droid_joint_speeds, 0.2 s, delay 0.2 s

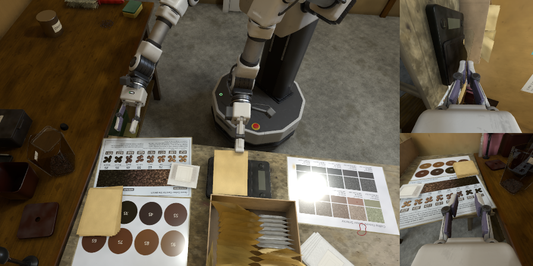R joints 98 -21 40 124 -24 50, 847 115 63, 72 62 -31, 65 -76 0, 36. L joints 127 1 116 -130 -65 82, 622 404 80, 64 70 -31, 21 23 95, 1. Torso joints 490. Camera 964 653 787, -34 -43 -84, -79 62 0

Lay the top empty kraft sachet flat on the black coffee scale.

[0.01, 0.00, 0.01, 0.02, 0.00, -0.02, 0.62, -0.12, 0.04, 0.02, -0.16, -0.09, 0.12, 1.00, 0.000]
